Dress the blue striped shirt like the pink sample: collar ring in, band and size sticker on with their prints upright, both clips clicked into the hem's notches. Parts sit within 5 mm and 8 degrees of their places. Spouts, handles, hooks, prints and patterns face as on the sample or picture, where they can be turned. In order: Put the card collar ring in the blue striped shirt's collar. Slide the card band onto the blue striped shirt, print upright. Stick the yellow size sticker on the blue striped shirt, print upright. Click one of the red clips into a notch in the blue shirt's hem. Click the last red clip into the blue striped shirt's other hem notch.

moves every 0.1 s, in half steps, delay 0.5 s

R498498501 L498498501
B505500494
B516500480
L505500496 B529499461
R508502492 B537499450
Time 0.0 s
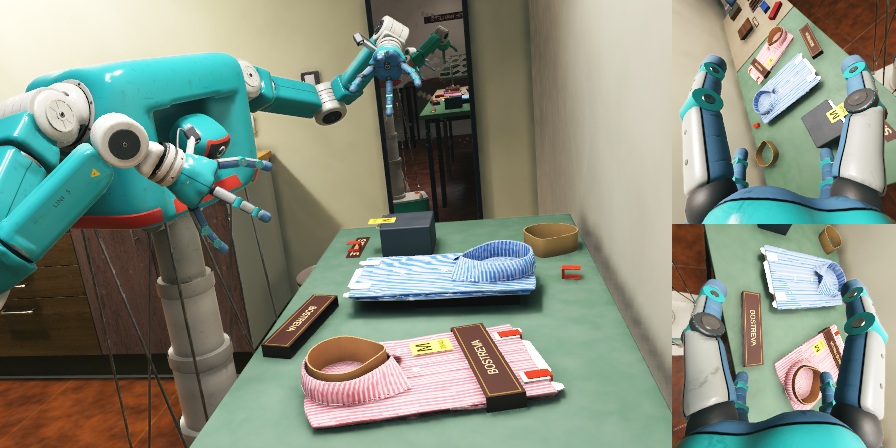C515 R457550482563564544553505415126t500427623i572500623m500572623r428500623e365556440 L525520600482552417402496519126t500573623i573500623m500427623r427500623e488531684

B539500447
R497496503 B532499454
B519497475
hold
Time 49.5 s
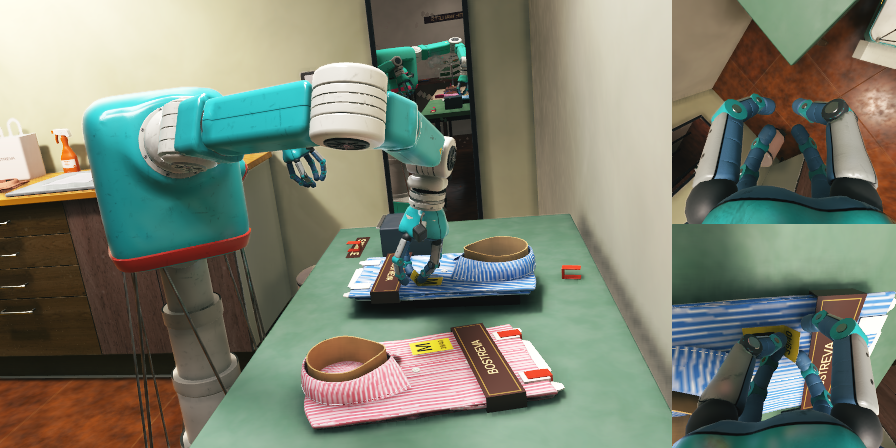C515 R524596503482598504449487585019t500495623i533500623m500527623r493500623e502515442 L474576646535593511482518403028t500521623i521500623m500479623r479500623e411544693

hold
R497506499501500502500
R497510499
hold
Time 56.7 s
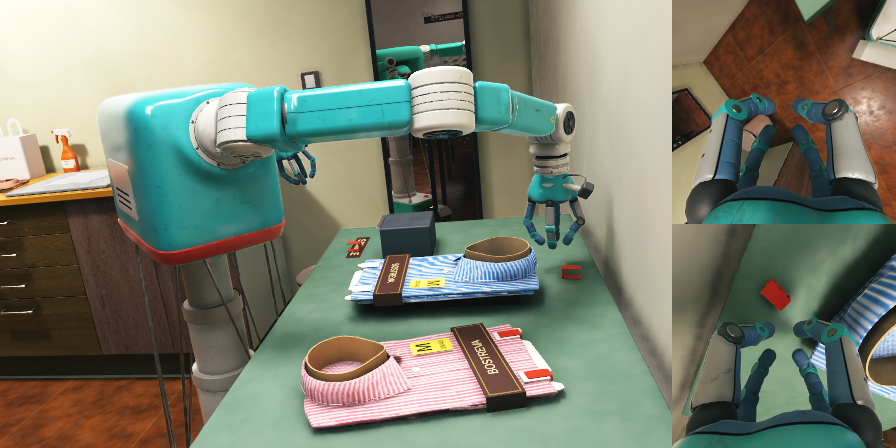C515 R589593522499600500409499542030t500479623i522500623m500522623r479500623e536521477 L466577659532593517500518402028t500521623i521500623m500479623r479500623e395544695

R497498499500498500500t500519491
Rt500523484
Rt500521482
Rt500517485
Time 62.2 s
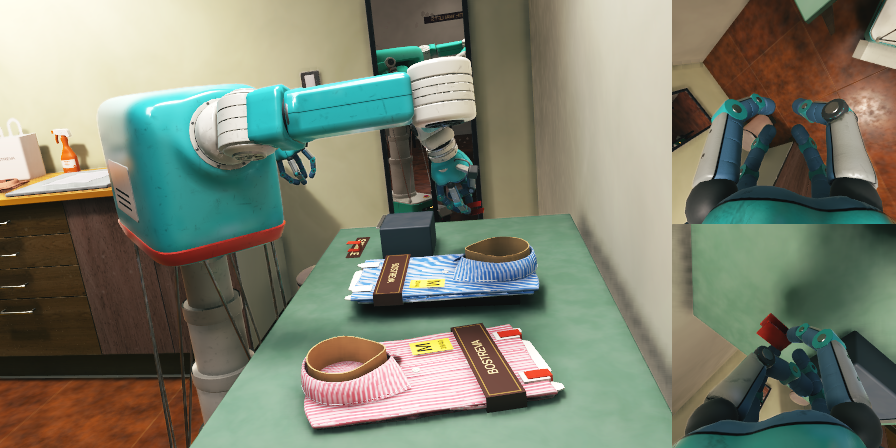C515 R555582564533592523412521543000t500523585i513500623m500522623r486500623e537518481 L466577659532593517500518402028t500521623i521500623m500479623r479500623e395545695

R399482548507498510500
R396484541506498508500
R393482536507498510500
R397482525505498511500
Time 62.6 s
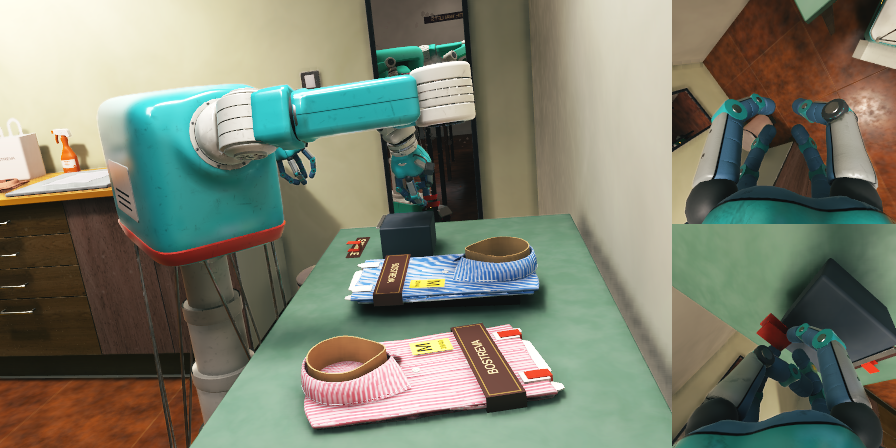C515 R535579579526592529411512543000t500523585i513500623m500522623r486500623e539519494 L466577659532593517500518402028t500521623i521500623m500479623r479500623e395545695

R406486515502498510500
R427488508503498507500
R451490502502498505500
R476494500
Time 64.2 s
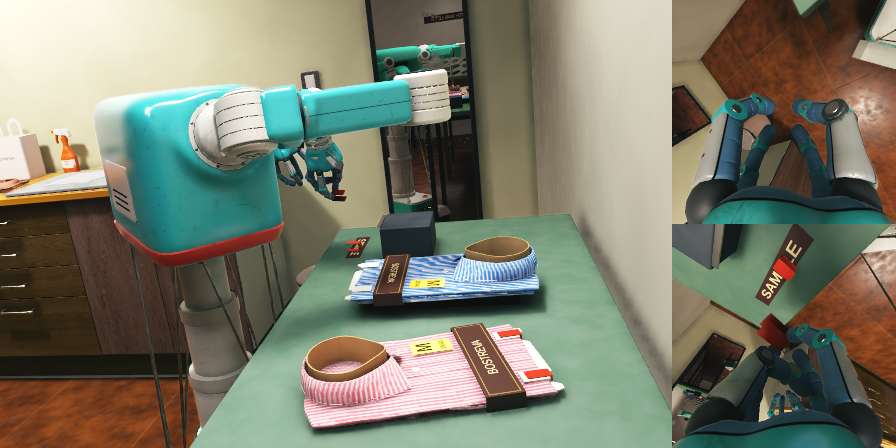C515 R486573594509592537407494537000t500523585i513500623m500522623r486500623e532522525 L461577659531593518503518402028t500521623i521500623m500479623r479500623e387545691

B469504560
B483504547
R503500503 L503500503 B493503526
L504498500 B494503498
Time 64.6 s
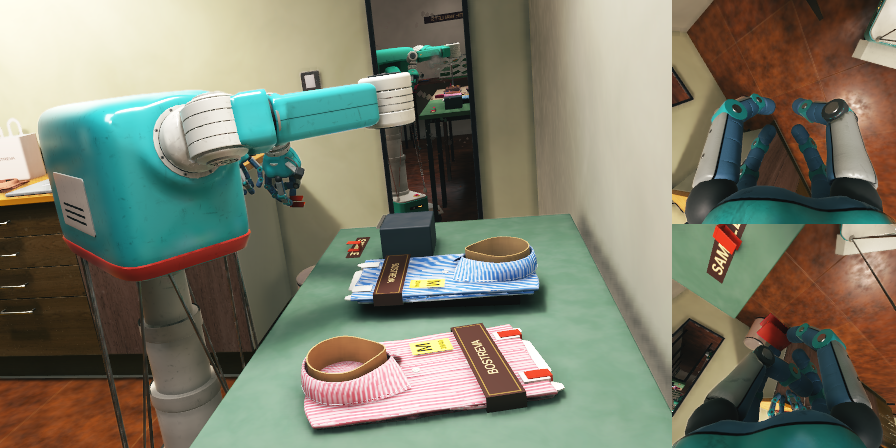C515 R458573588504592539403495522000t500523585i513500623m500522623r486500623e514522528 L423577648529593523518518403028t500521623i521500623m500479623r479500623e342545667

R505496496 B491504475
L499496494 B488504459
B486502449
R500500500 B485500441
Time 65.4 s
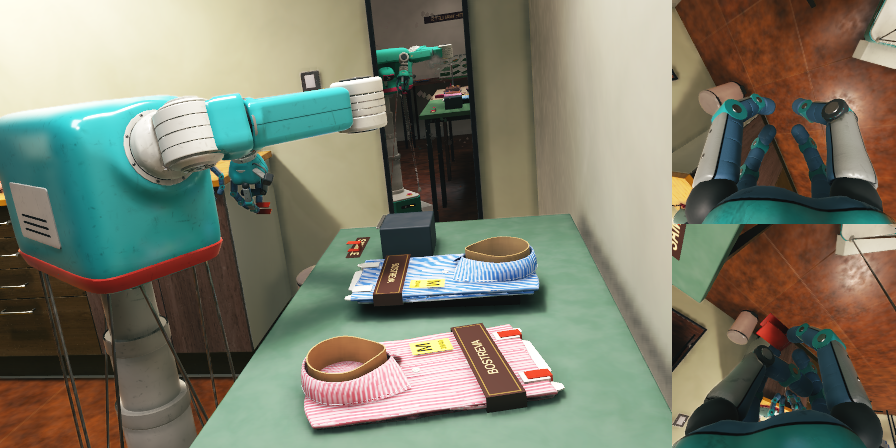C515 R445573582502592539402495518000t500523585i513500623m500522623r486500623e506521524 L408576640528593524522518404028t500521623i521500623m500479623r479500623e331545659

R502498499 L502498499 B487492428
B489490433
B491488443
B494487455
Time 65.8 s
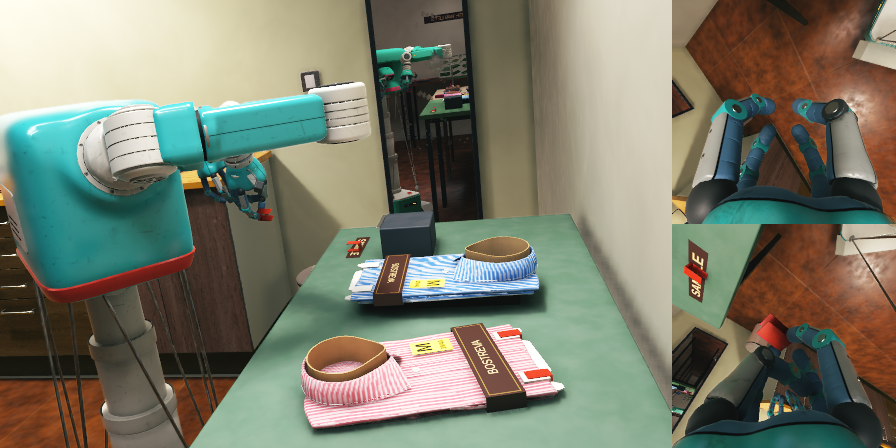C515 R448573567509592538407495535000t500523585i513500623m500522623r486500623e497522499 L422576631532593518504518402028t500521623i521500623m500479623r479500623e350545664

B496486471
R501498502 B501484484
L496498502 B512484480
B525483478
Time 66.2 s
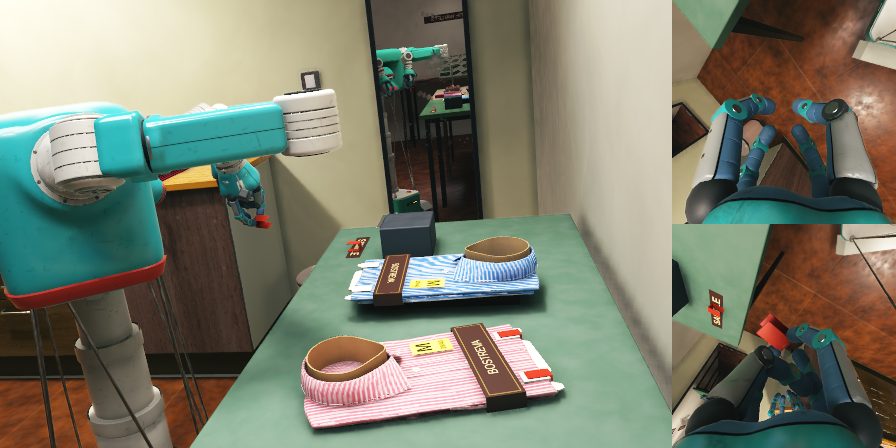C515 R448573552516592536414495551000t500523585i513500623m500522623r486500623e485522478 L434576620534593513487518402028t500521623i521500623m500479623r479500623e368545665

B537484476
B546484464
B551483455
R503500497 B553482452
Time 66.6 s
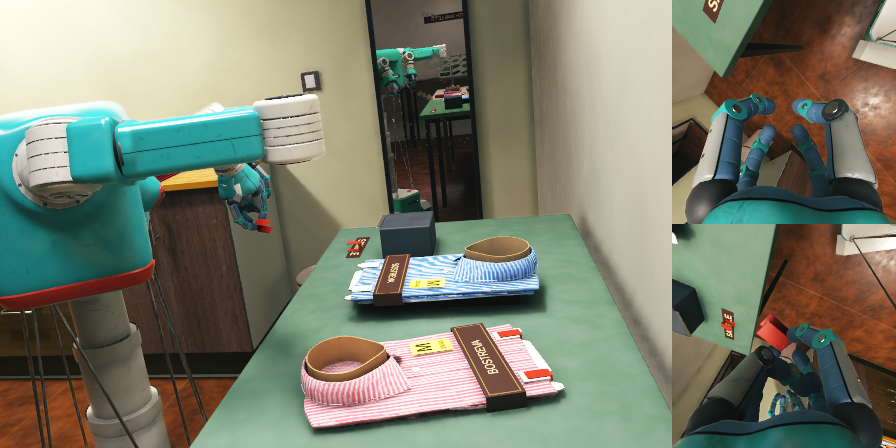C515 R450573545520592534420495560000t500523585i513500623m500522623r486500623e479522467 L443577614535593509477518404028t500521623i521500623m500479623r479500623e383545665

B551481455
B546480464
B537479476
B526478490
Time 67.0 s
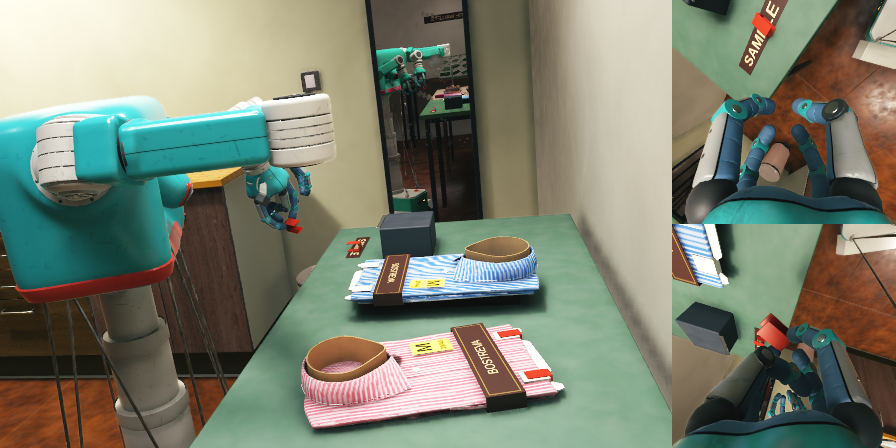C515 R468572538524592530430495571000t500523585i513500623m500522623r486500623e486521456 L471577607536593504464518409028t500521623i521500623m500479623r479500623e419545666

B513476506
R491494504499498498500
L491494504
hold
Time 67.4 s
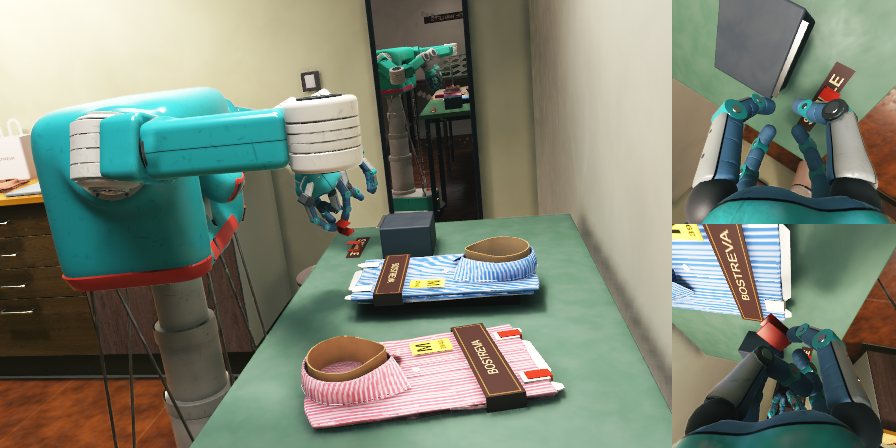C515 R493573524530592525445495584000t500523585i513500623m500522623r486500623e493522441 L510577592536593497446518418028t500521623i521500623m500479623r479500623e469545660

R503500497
hold
hold
hold
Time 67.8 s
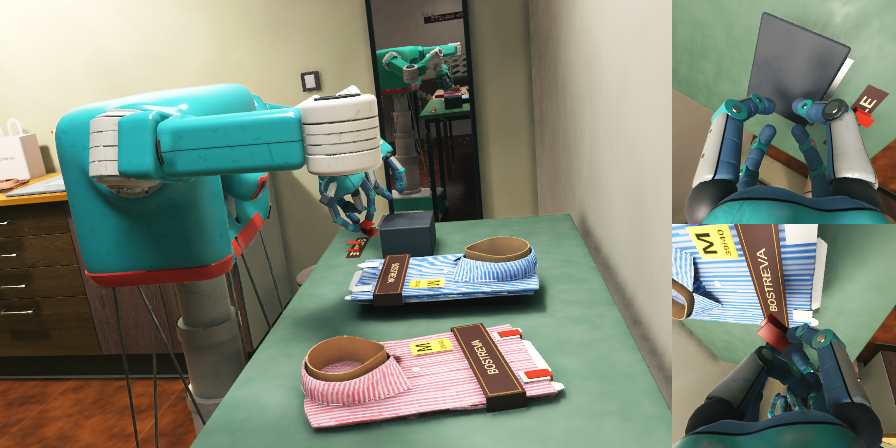C515 R501573523530592525446495584000t500523585i513500623m500522623r486500623e500521439 L519577589536593496445518419028t500521623i521500623m500479623r479500623e480545659

hold
L499498498
Lt500501500r499500500 B500500500
R495502502498496501500 L508500492497498499500t500509500i509500500m500492500r491500500
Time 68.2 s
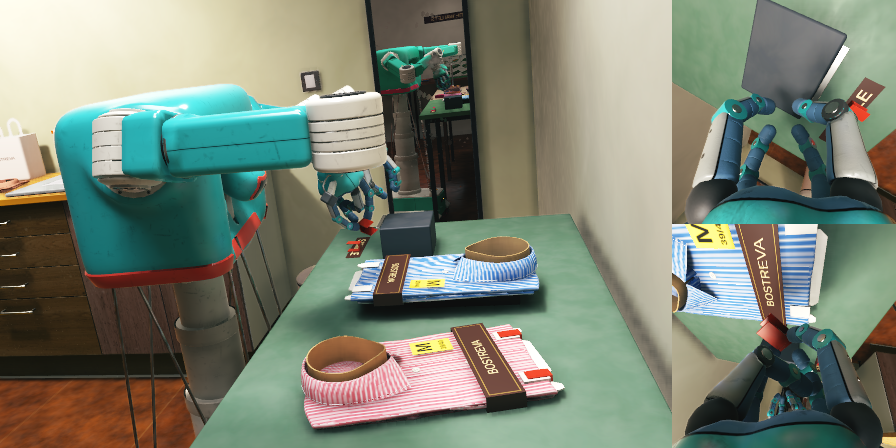C515 R501573523530592525446495584000t500523585i513500623m500522623r486500623e500522439 L519577590536593496445518419028t500521623i521500623m500479623r479500623e479545659

R491510508492488501500 L524504481496496500500t500514500i514500500m500487500r486500500
R479518516486476502500 L541506460495494498500
R473524523480464504500 L563510440489490496500
R470528526475456509500 L584512426488488497500m500496500
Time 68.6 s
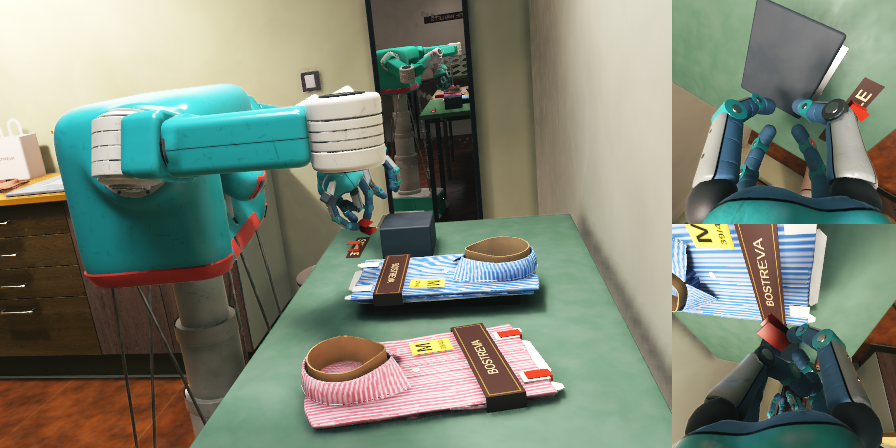C515 R501573522530592525446495584000t500523585i513500623m500522623r486500623e500522439 L519577589536593496445518419028t500521623i521500623m500479623r479500623e480545659

R468524531474450511500 L590510421488488497500
R464528533475446513500 L586508423485486496500
R460536533478446514500 L584506422485486496500
R465550530480450513500 L586506421486488497500
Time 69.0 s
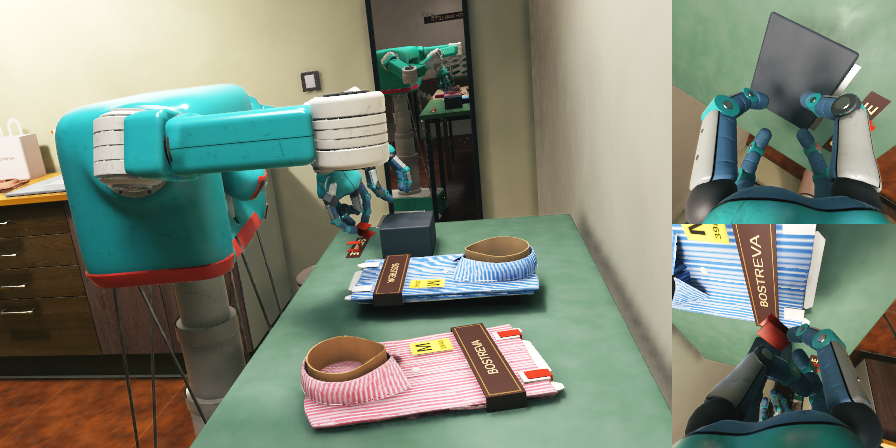C515 R499575524527594522438499579000t500523585i513500623m500522623r486500623e501522443 L524578585537593494447516417049t500532624i531500623m500469623r469500623e484547654

R474562525484456513500 L589508420485488500500e535506410
R486556517490468511500 L588512422482488504500e528506409
R497540508494484507500 L588518422479488507500
R503520501 L581522430479492511500
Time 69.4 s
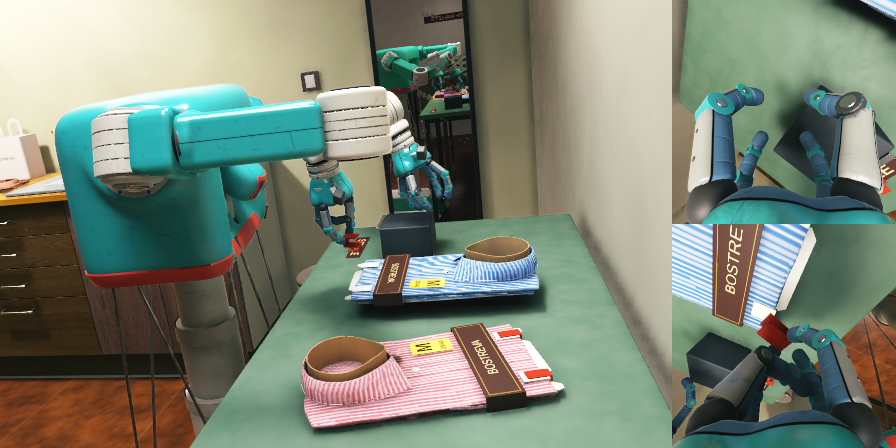C515 R492582531513599511414506550000t500523585i513500623m500522623r486500623e503521456 L543581568540591489456508411055t500535623i535500623m500466623r466500623e495552638

R502506499500498500500 L568526442479494516500
L559526450478496519500
L545522463480498515500
L530518474485498511500
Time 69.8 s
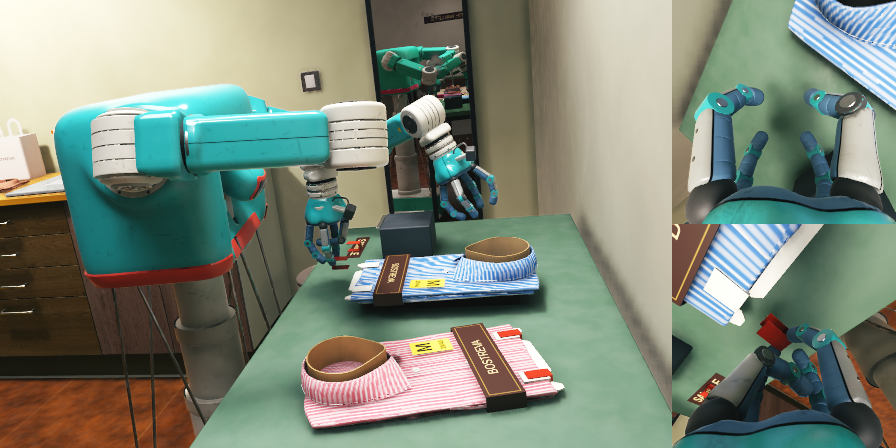C515 R486596536501600500402501518000t500523585i513500623m500522623r486500623e502529468 L565584549539590481466495406055t500535623i535500623m500466623r465500623e504552613

L514508487492498506500
L503500497
L499498503500500500500
L498496501
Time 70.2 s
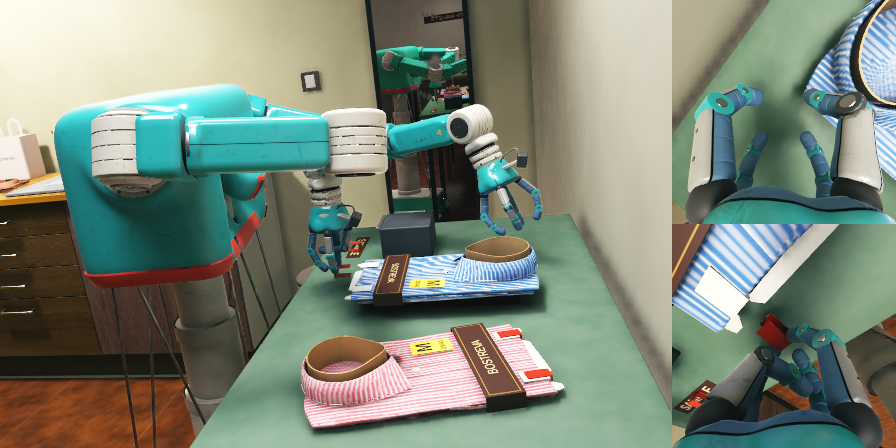C515 R487598536500600499401500517000t500523585i513500623m500522623r486500623e502530468 L580591536529591468472476407055t500535623i535500623m500466623r465500623e507547594

hold
hold
hold
hold
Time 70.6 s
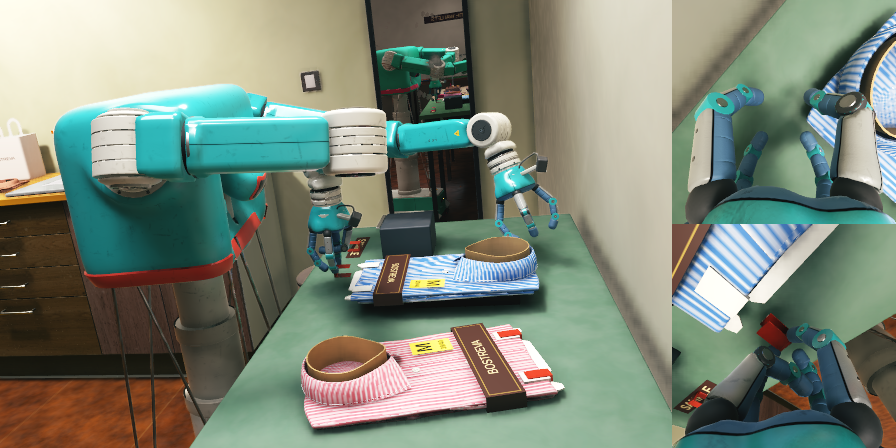C515 R487598536500600499401500517000t500523585i513500623m500522623r486500623e502530468 L583593533525590464474471408055t500535623i535500623m500466623r465500623e508545590

L499496503
hold
hold
hold
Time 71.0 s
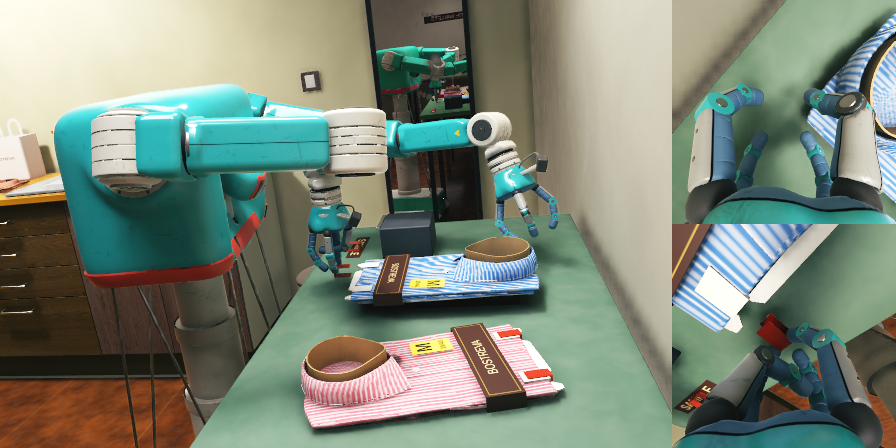C515 R487598536500600499401500517000t500523585i513500623m500522623r486500623e502530468 L583593533525590464474471408055t500535623i535500623m500466623r465500623e508545590

L498500501
R504496500 L499514503
R511496500501502497500 L500530504
R514496498 L499536503
R512496497 L499534503
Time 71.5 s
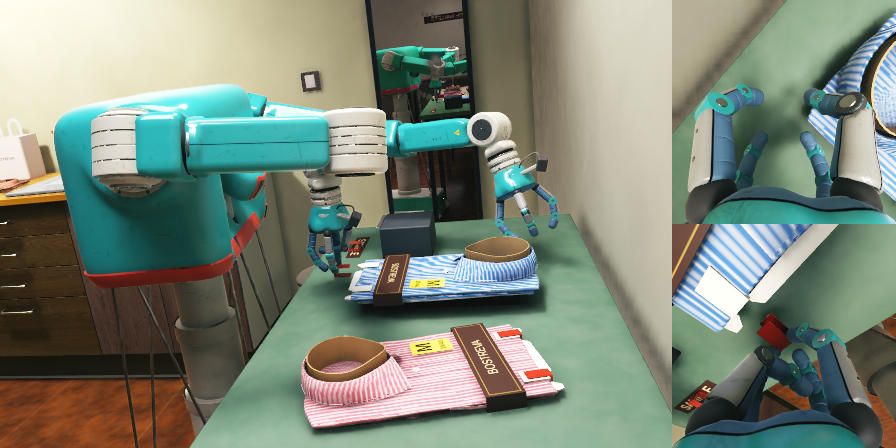C515 R487598536500600499401500517000t500523585i513500623m500522623r486500623e502530468 L583593533525590464474471408055t500535623i535500623m500466623r465500623e508545590

R506496499 L495526502
L489518500
L487508501
L486500504
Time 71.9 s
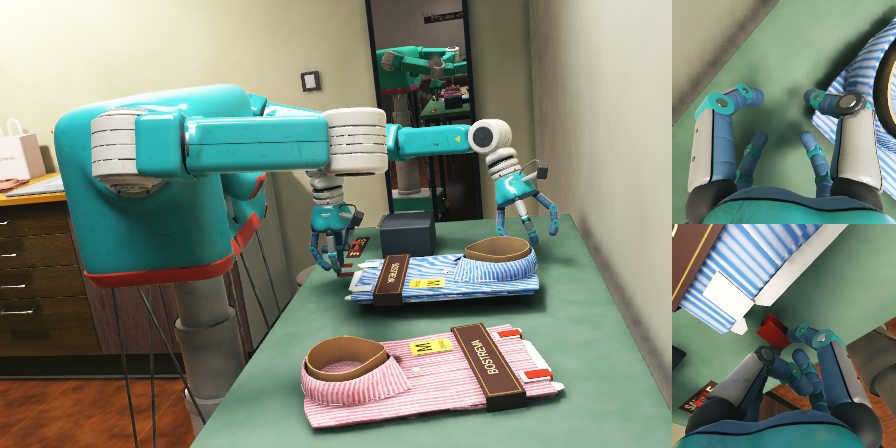C515 R489598536501600500402501518000t500523585i513500623m500522623r486500623e502529467 L583599534525590464474471408055t500535623i535500623m500466623r465500623e507547589

hold
L495496502
L496496500
hold
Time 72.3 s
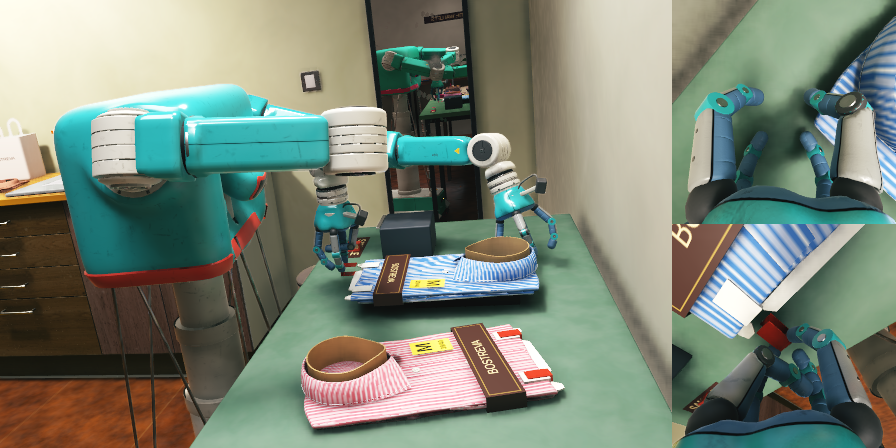C515 R490597536501600500402501518000t500523585i513500623m500522623r486500623e502529466 L582603534525590464474471408055t500535623i535500623m500466623r465500623e506549589

R500498500
R504498498
R507498497 Lt500500499
R510498498
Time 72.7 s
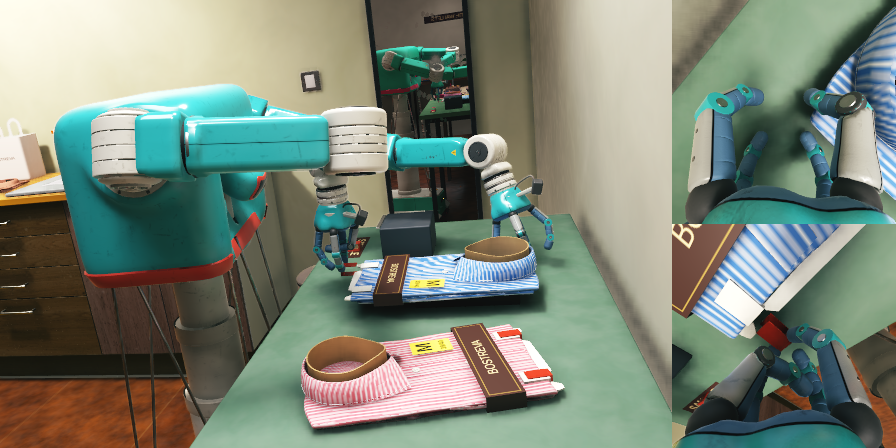C515 R490597536501600500402501518000t500523585i513500623m500522623r486500623e502529467 L581603535525590464474471408055t500535623i535500623m500466623r465500623e506551592

R510498498
R508496499497500499500
R508496499 Lt500500501
R508498499
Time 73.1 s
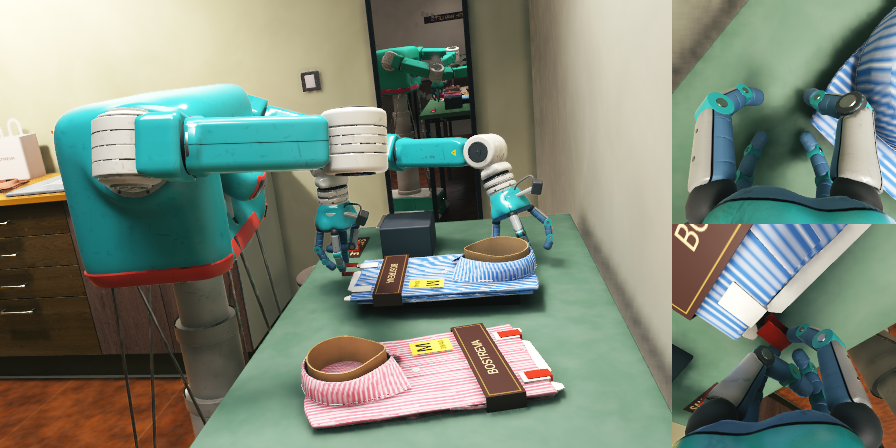C515 R491597535501600500402501518000t500523585i513500623m500522623r486500623e502529466 L581603535525590464474471408055t500534623i535500623m500466623r465500623e506551592

R510498498
R510498498
R510498498
R510498498
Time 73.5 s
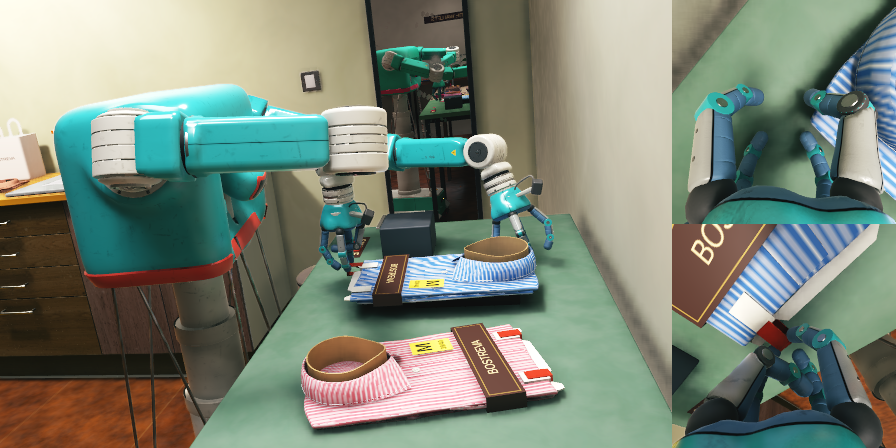C515 R493597535501600499402501518000t500523585i513500623m500522623r486500623e502529466 L581603535525590464474471408055t500534622i535500623m500466623r465500623e506551592

R505496498
R502496499
hold
hold
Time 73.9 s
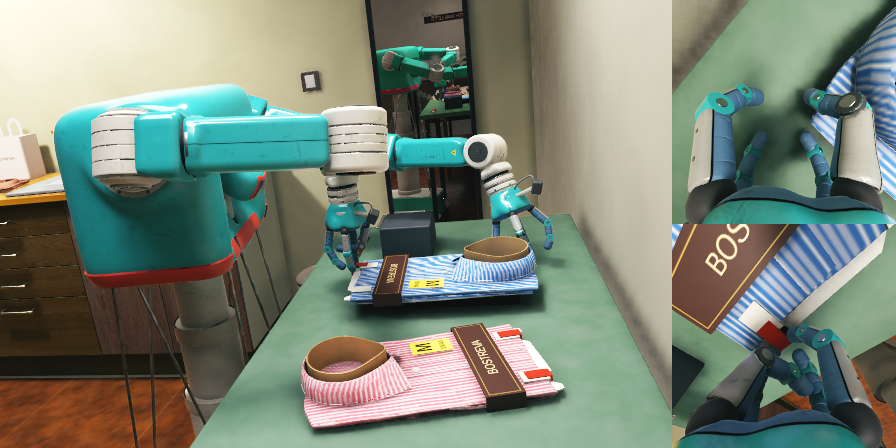C515 R496598535501600499402502518000t500523585i513500623m500522623r486500623e502529465 L581603535525590464474471408055t500534623i535500623m500466623r465500623e506551592

Ri507500500r493500500
Ri506500499r494500499
hold
Ri507500500r494500500
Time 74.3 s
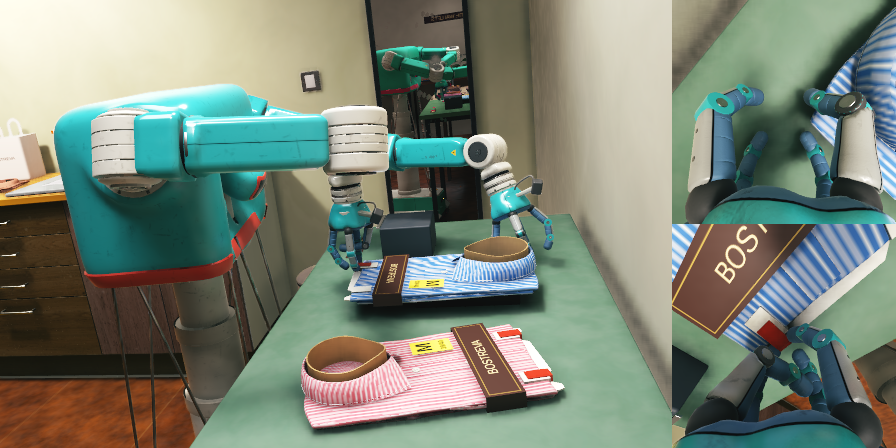C515 R497597534501600499402502518000t500523585i513500623m500522623r486500623e502529465 L581603535525590464474471408055t500534623i535500623m500466623r465500623e506551592

Ri504500501r497500501
hold
hold
hold
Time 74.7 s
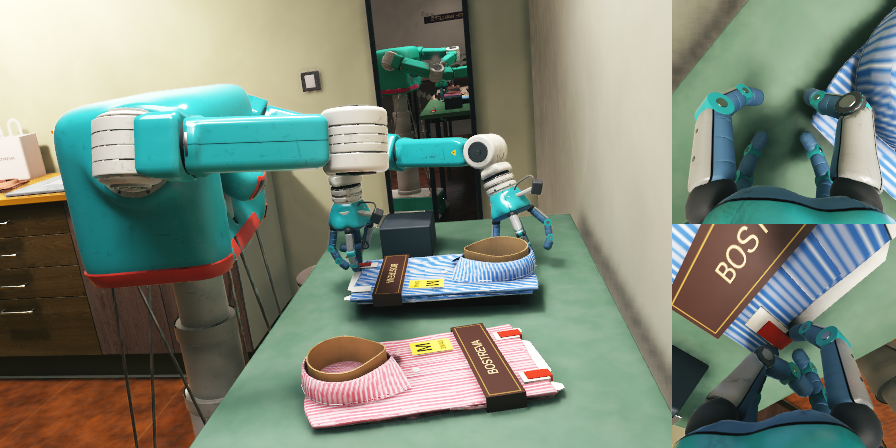C515 R497597534501600499402502518000t500523585i517500623m500522623r482500623e502529465 L581603535525590464474471408055t500534623i535500623m500466623r465500623e506551592

hold
hold
R489498505
R479498511
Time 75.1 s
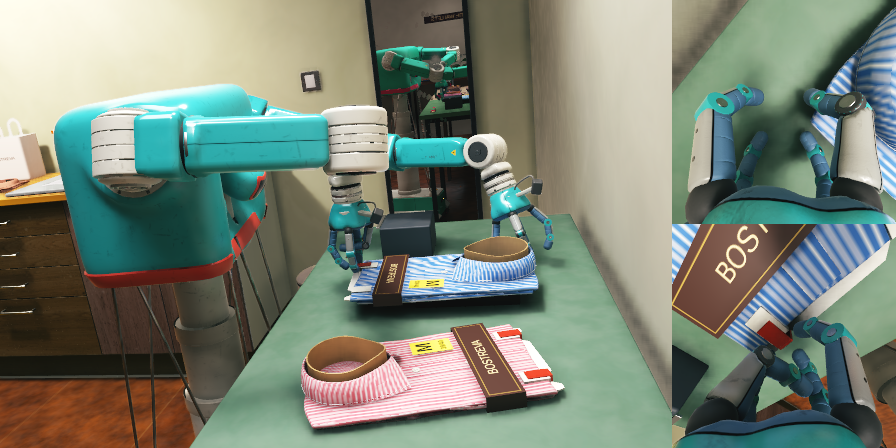C515 R497597534501600499402502518000t500523585i522500623m500522623r478500623e502529465 L581603535525590464474471408055t500534623i535500623m500466623r465500623e506551592

R483502521
R493506525
R501506522
R505506517
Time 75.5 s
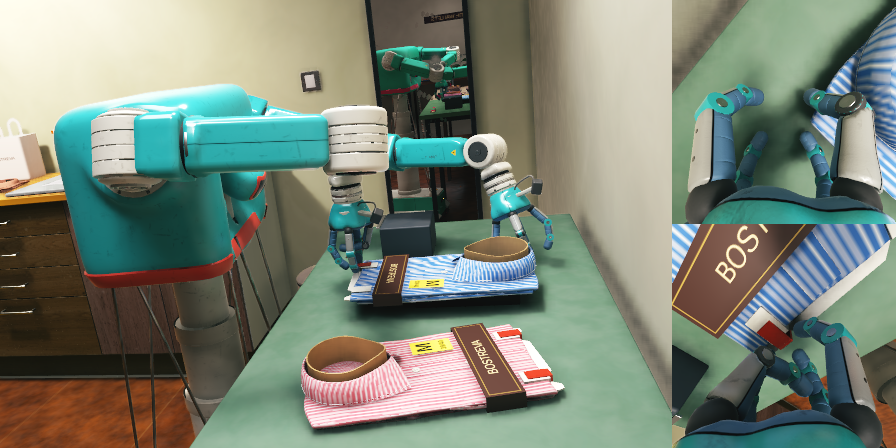C515 R496597535501600499402502518000t500523585i522500624m500522623r478500623e502529465 L581603535525590464474471408055t500534623i535500623m500466623r465500623e506551592

R508502509 L494496501
R507498501 L489496500
R508498499 L487498501
R506498499 L486498502
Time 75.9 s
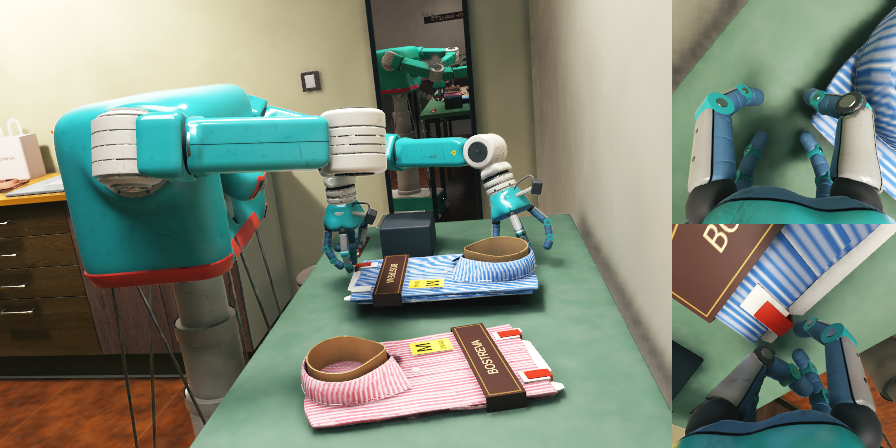C515 R494599539501600499402502518000t500523585i522500624m500522623r478500623e502530469 L581603535525590464474471408055t500534623i535500623m500466623r465500623e506551592

R506498499i499500499 L486498502
R510498498 L485498500t500502499
Ri497500498 L487500499
Ri495500498
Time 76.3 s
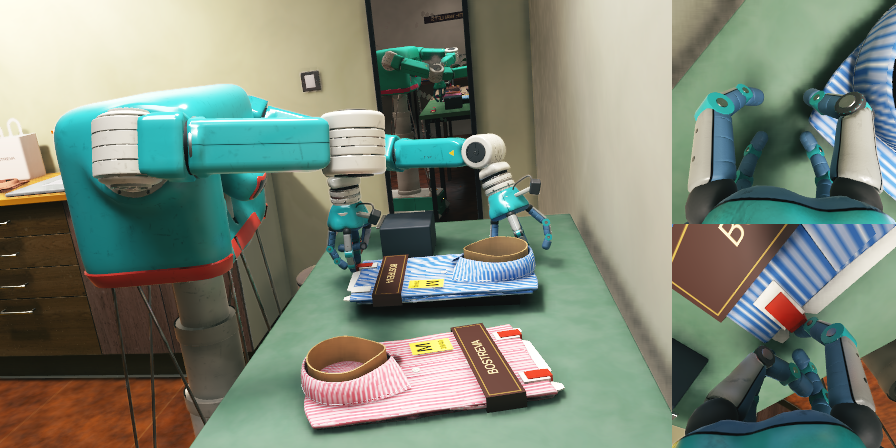C515 R496599540501600499402502518000t500523585i522500624m500522623r478500623e502530471 L580603535525590464474471408055t500534623i535500623m500466623r465500623e505552593

R510496498501500497500i494500498 Lt500503500
Ri493500499
Ri491500499
R506496499 L494498496t500503501
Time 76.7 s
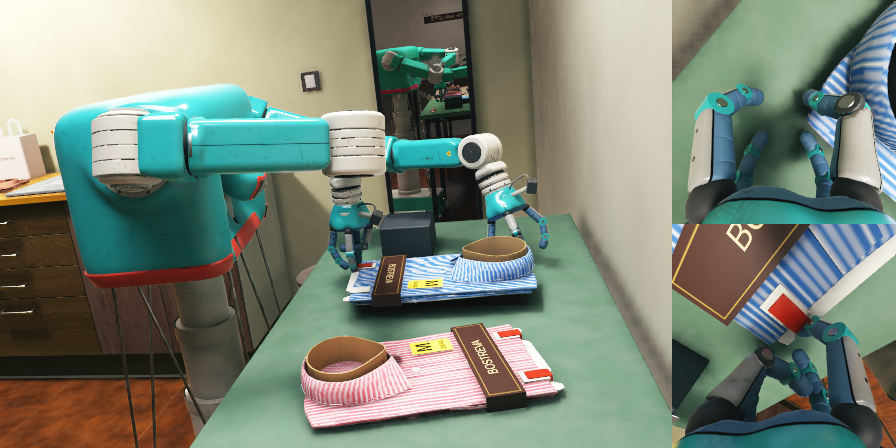C515 R497600540500600499402501518000t500523585i523500623m500522623r478500623e502531471 L579603535526590465475471408054t500533623i535500623m500466623r465500623e505553596

R504496498 L500498496
R500498500i494500498 L505498496t500503500
R496498500i499500498 L507498497t500502500
R489496500i504500499
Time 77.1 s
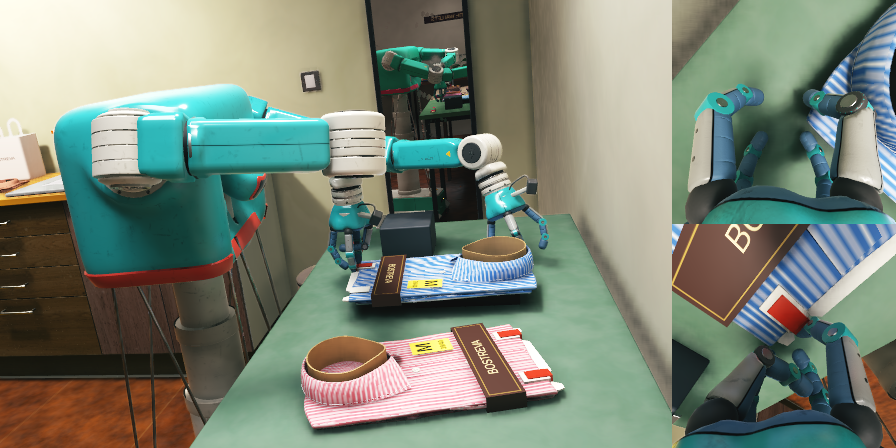C515 R497600540500600499402500518000t500523585i522500623m500522623r478500623e502531471 L579603536526590465476471408055t500534623i535500623m500466623r465500623e505553595

R486496502i507500500 Lt500499500
R488498503i506500501
Ri503500501 Lt500498500
hold
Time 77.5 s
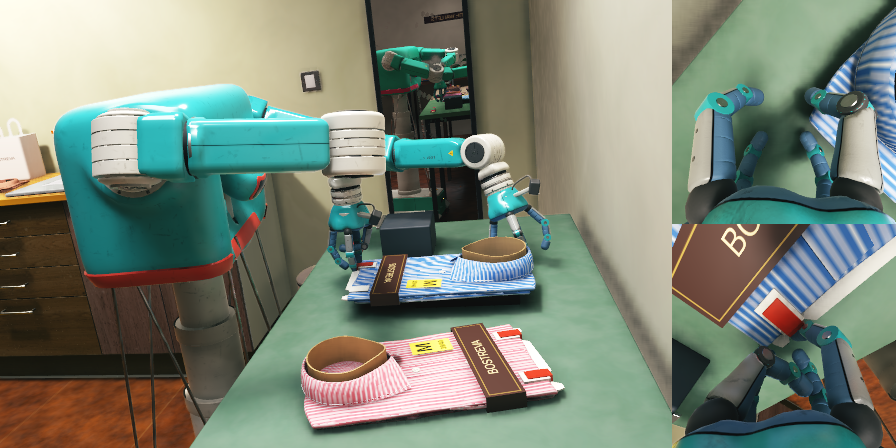C515 R496600540501600499402501518000t500523585i516500623m500522623r478500623e502531471 L580604535525590465475471408057t500536623i535500623m500466623r465500623e505552593

Ri500500501
hold
hold
L500496500
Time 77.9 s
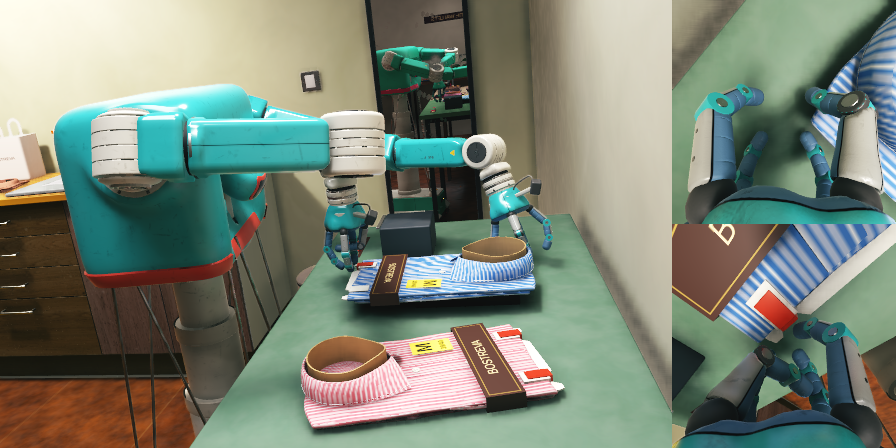C515 R495600541501600499402502518000t500523585i522500622m500522623r478500623e502531471 L580603535525590464474471408057t500536623i535500623m500466623r465500623e506551592

hold
L499496498
hold
hold
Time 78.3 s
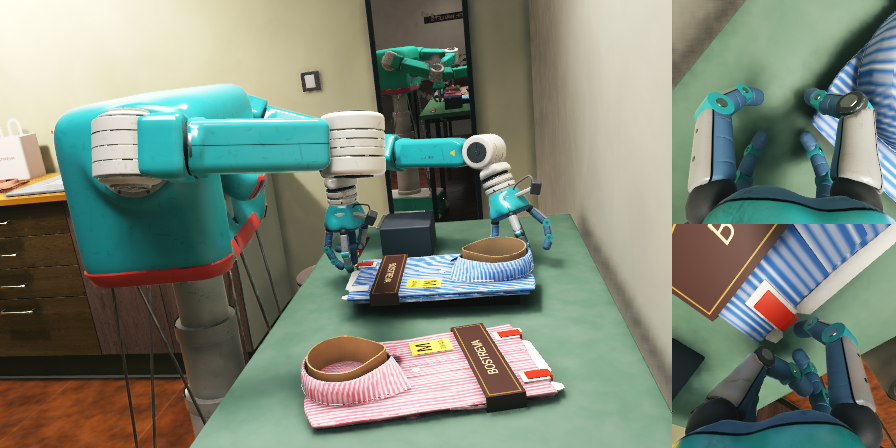C515 R494600541501600499402501518000t500523585i522500623m500522623r478500623e502531471 L580603535525590464474471408056t500535623i535500623m500466623r465500623e506551592

hold
R496484500 L500480500t500492500i492500500m500509500r508500500
R495470498 L504462498t500488500i488500500m500512500r512500500
R498460490504500494500 L506448499t500488500i488500500m500512500r512500500
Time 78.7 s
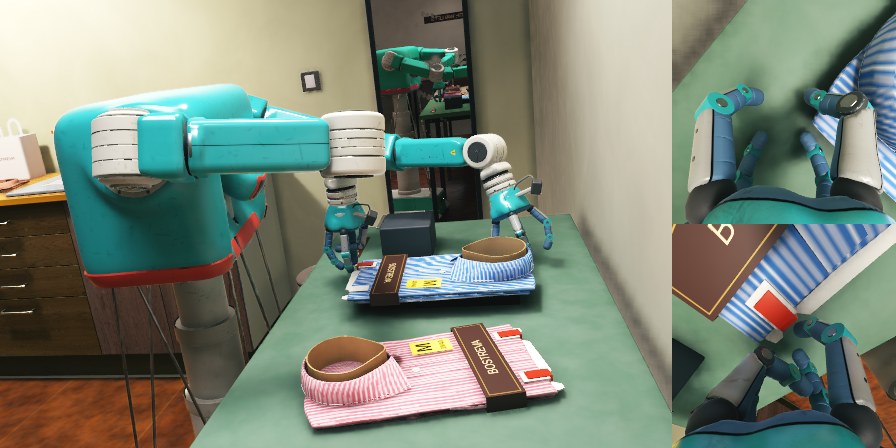C515 R494600541501600499402501518000t500523585i522500623m500522623r478500623e502531471 L580603535525590464474471408056t500535623i535500623m500466623r465500623e506551592

R501458478510500487500 L504444505500498500500t500496499i494500499m500506498r506500499
R509464450519500479500 L494438527502488499500t500489496i484500494m500517493r517500494e503498538
R516470427525500472500 L480434550504474498500t500497499i496500499m500505499r504500499
R520474415521500473500 L467434573504460500500t500491497i488500495m500512495r512500495
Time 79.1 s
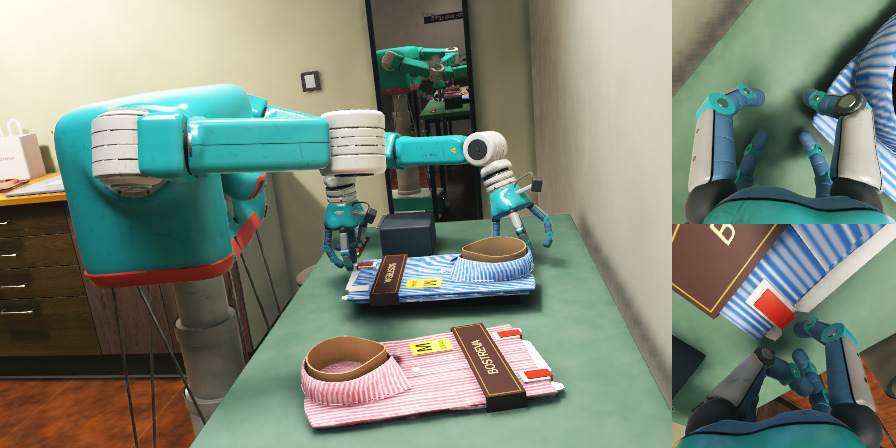C515 R494598541501600499402501518000t500523585i522500623m500522623r478500623e502530471 L581601535525590464474471408049t500531623i532500623m500469623r468500623e506551592

R520474415516500476500 L455434587504452500500t500504502i505500503m500494503r495500503
R520476417507500482500 L448440590499444503500r494500503
R522476416499500487500 L441446589495438502500e476518576
R524474415494502492500 L435454585489434505500t500502501r496500501
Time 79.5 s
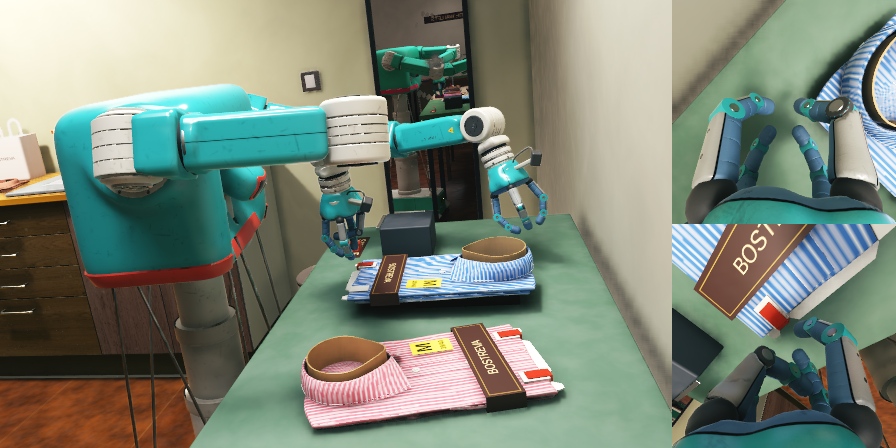C515 R496590533514599510402512519000t500523585i522500623m500522623r478500623e503525462 L581589538528590467480472406023t500520621i518500621m500483620r482500621e507547596

R524474415493502494500 L432462580485432506500
R524474415491502495500 L432470573483430505500e472502565
R523476418491502495500 L431478567479430507500e472482576
R520478426492502497500 L431484561477432508500e470472576
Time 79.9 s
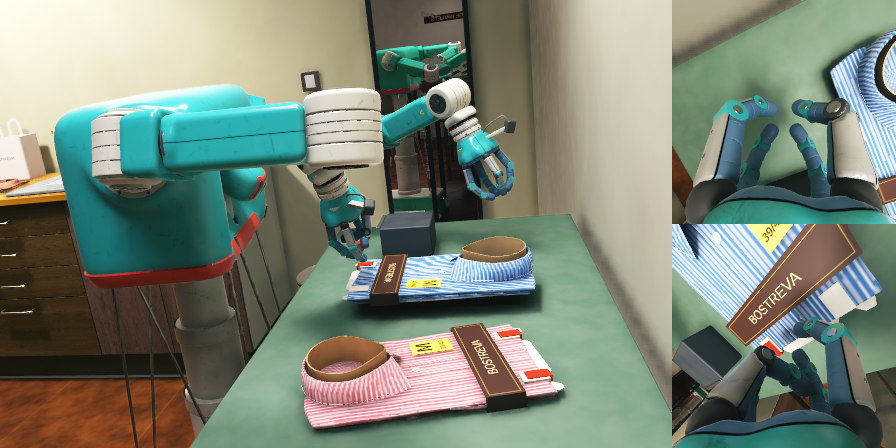C515 R502584512530593519406527520000t500523585i522500623m500522623r478500623e498519432 L570574560539591482523472407028t500521623i520500623m500480622r480500623e504550620

R517480438492500497500 L431490556477432508500e468468571
R513484455 L430494550475432509500e464464568
R507490471497502499500 L431498547475432509500e462456567
R503494486497502499500 L432502545475432509500e459456561
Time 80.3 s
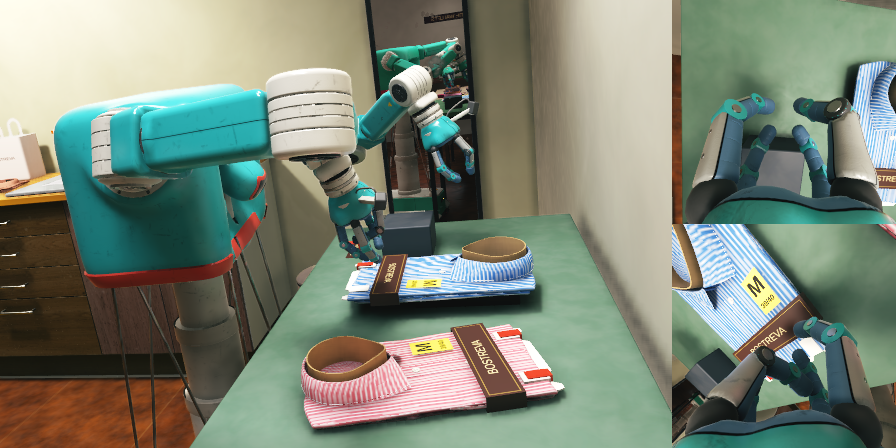C515 R507579495534593514407531520000t500523585i522500623m500522623r478500623e491514420 L557568575542590491562464430029t500522623i521500623m500479623r478500623e498552631

R500496496 L431506541476432510500e458480549
L431512537477432512500e460488539
L433518531477432512500e460486537
L432526523480432515500e466496528
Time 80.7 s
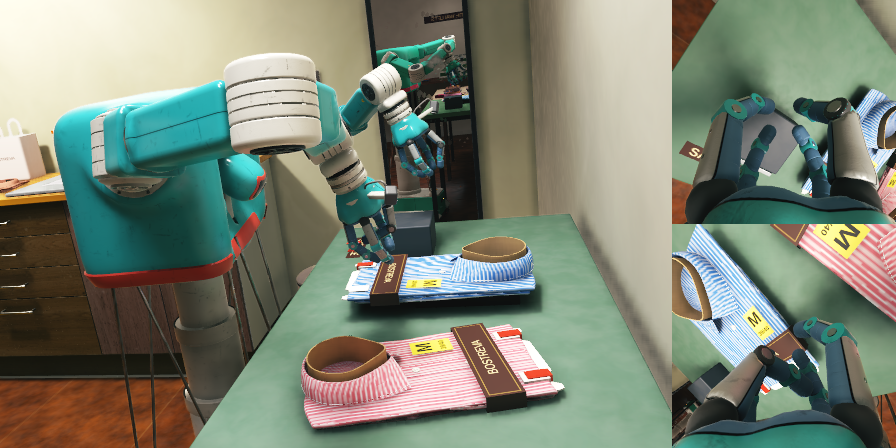C515 R511576483536593510408534519000t500523585i522500623m500522623r478500623e482509409 L541567587541591496588460477029t500522623i521500623m500479623r478500623e491546647

L431534517482432519500e470518517
L433546507483432521500e477526508
L436556498484434524500e485518505
L441566484489438529500e497530493
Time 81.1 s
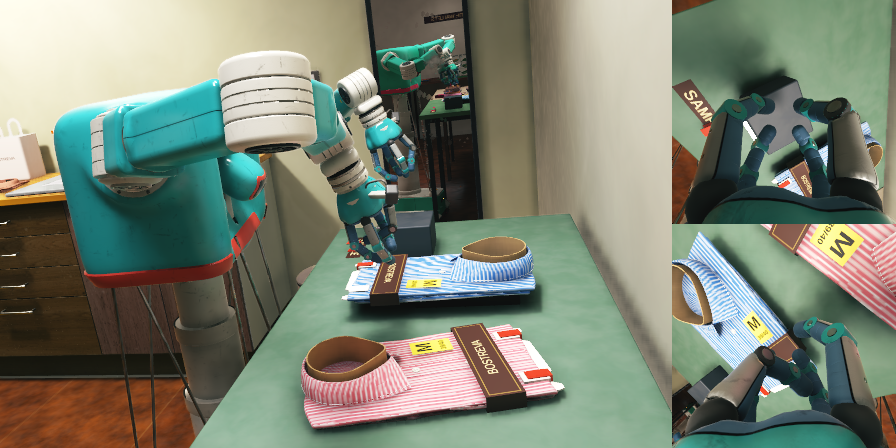C515 R511576482536593509408534519000t500523585i522500623m500522623r478500623e481508408 L526569596535594499589467530029t500522623i521500623m500479623r478500623e482539659

L446572476493446529500e503548481
L461560476495460524500
L475540483498474516500
L487518490500488509500
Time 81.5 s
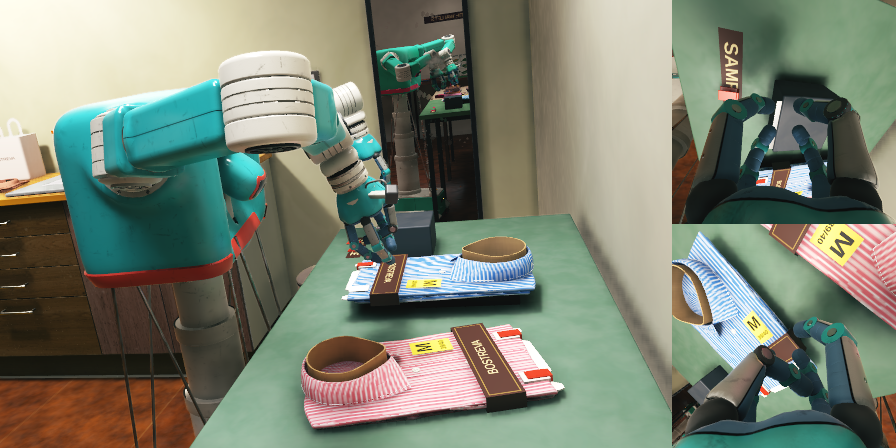C515 R511576482536593509408534519000t500523585i522500623m500522623r478500623e481508408 L511578598522598501565485574029t500522623i521500623m500479623r478500623e475541663

hold
hold
Li494500500r505500500
Li489500496
